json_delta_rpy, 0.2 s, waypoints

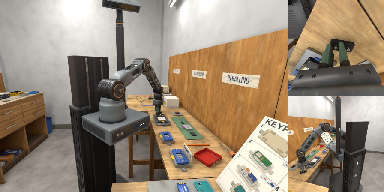R -13 547 34, 0 1 -100, -12 99 1, 17. Base. Camera 678 -438 434, -64 73 -22, 75 66 1

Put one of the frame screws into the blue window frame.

{"arm": {"position": {"x": 0.0, "y": 0.0, "z": -6.0}, "rotation": {"roll": -0.1, "pitch": -0.1, "yaw": 0.2}}, "base": {"forward": 0.3, "left": 0.0, "turn_left": 0.0}}
